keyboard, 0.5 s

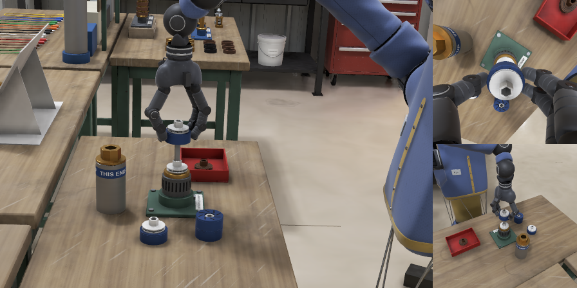R -67 555 1621, 0 100 0, 87 0 49, 53, tips 0 -38 176, 15 37 178, -15 38 178. Camera 750, 2 34 94, 100 -5 0

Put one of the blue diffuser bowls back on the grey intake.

> a1 f49 s1 x15
